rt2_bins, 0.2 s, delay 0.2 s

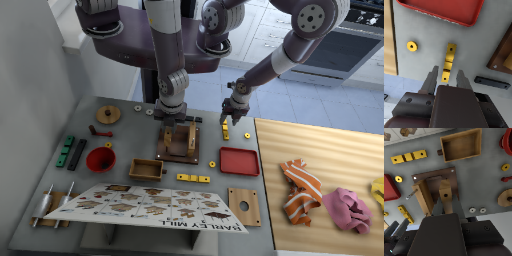R 312 69 145, 0 0 -100, 0 -100 0, 21. L 183 316 59, 0 0 -100, 7 -100 0, 46. Base. Camera 684 82 716, -56 10 -83, -5 99 15

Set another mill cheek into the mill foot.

0 128 128 110 128 128 128 255 128 128 128 128 128 128 129 128 128 128
